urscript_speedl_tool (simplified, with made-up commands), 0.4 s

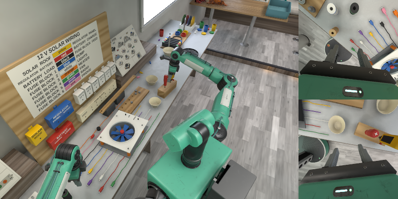R 153 910 1153, -18 98 2, 13 0 99, 57. L -312 907 408, 0 100 -1, -11 1 99, 56. Base. Camera 1160, 1 70 71, 100 -1 0

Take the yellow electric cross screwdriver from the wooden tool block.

right: speedl(in_tool([-0.087, 0.250, -0.083, -0.19, 0.12, 0.87]), a=5)
right: rq_move(100)
left: speedl(in_tool([0.000, 0.000, 0.000, 0.00, 0.00, 0.00]), a=5)
left: rq_move(124)
set_base([0.000, 0.000, 0.000])
